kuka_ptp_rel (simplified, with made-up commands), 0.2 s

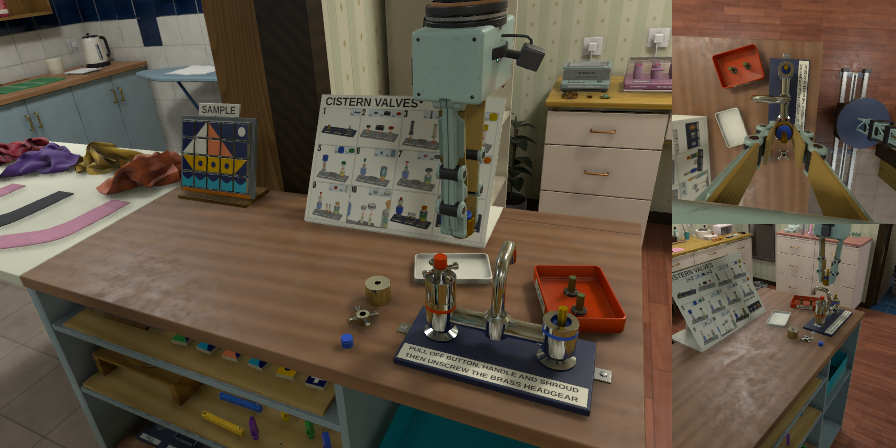R joints 14 34 107 1 39 -100, 744 -172 1088, 0 1 -100, -100 9 0, 32. Torso joints 220. Camera 141 -331 1399, 77 45 -46, 46 -88 -10

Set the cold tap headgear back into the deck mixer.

PTP_REL {A1 3.06, A2 0.99, A3 -1.83, A4 -0.08, A5 1.14, A6 -17.54}
GRIP(22.5)
